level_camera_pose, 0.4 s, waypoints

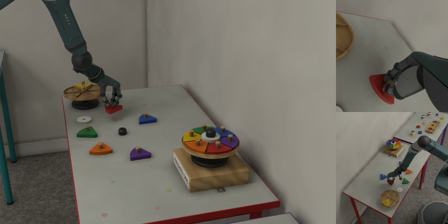R -227 689 1608, 0 100 0, 83 0 56, 5, tips 15 35 124, 24 55 125, 7 56 125. Base. Camera 761, 0 41 91, 100 0 0
R443672652500600500583500556005t500500500i500500500m500500500 B500500500

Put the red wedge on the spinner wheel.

R426662662500600500574500567000t500504499i499498500m499497499
